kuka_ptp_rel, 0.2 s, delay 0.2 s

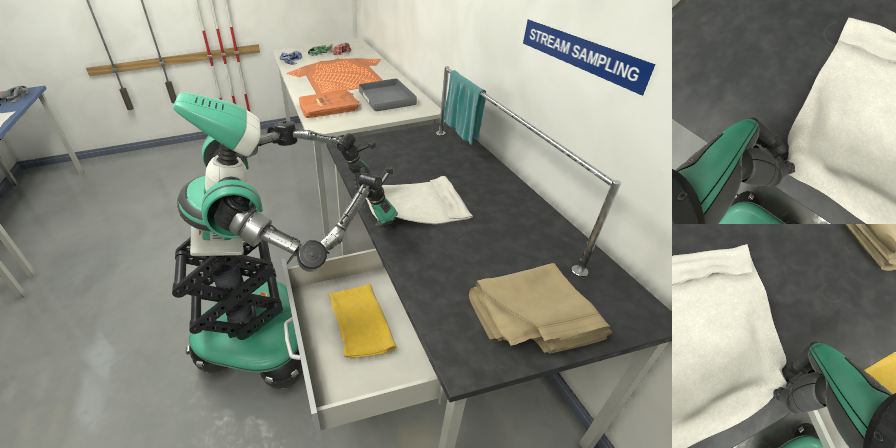R joints 70 35 -39 92 51 -100 94, 622 -165 846, -5 55 -83, 57 -67 -48, 0, tips 14 36 125, 21 50 125, 4 49 126, -12 47 121, -28 49 110. L joints 98 32 -80 88 70 -84 116, 622 55 844, -3 -56 -83, -57 -67 47, 0, tips 16 -38 125, 22 -53 127, 7 -53 127, -13 -47 122, -27 -49 110. Torso joints 142. Base. Camera 199 -1361 1830, 15 77 -62, 97 -25 -7

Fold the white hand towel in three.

R: PTP_REL {A1 0.07, A2 0.10, A3 0.04, A4 -0.04, A5 0.27, A6 -0.18, A7 -0.49}
